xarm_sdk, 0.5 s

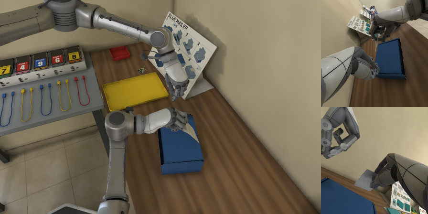R 677 -39 181, 68 -30 -67, 61 -28 74, 0, tips 19 48 120, 19 59 123, 7 48 68, -11 47 60. L 730 105 178, 0 1 -100, -10 100 1, 0, tips 19 -51 131, 25 -58 136, 5 -41 128, -11 -47 60. Base. Camera 372 -407 795, 34 59 -74, 86 -50 -1
right.set_servo_cartesian([676.5, -39.4, 181.2, 132.1, -0.2, 65.6])
right.set_gripper_position(0)
right.move_thumb(19.4, 48.1, 120.4)
right.move_index(19.5, 59.3, 122.9)
right.move_middle(7.3, 48.3, 67.8)
right.move_ring(-11.5, 46.5, 60.4)
left.set_servo_cartesian([730.5, 104.6, 178.1, 179.7, -0.1, -174.4])
left.set_gripper_position(0)
left.move_thumb(18.9, -51.2, 131.5)
left.move_index(25.1, -57.6, 136.1)
left.move_middle(5.4, -41.2, 127.8)
left.move_ring(-10.7, -46.9, 60.3)
base.move(0.0, 0.0, 0.0)

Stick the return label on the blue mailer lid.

right.set_servo_cartesian([676.7, -40.5, 181.0, 132.2, -0.3, 65.7])
right.move_thumb(19.4, 65.3, 112.3)
right.move_index(24.4, 37.3, 106.0)
right.move_middle(7.2, 47.8, 68.2)
right.move_ring(-11.4, 45.9, 60.5)
left.set_servo_cartesian([730.5, 104.6, 177.8, 179.7, -0.1, -174.4])
left.move_thumb(21.6, -78.9, 115.0)
left.move_index(20.6, -36.3, 126.2)
left.move_middle(5.3, -39.3, 126.5)
left.move_ring(-10.6, -46.2, 60.6)
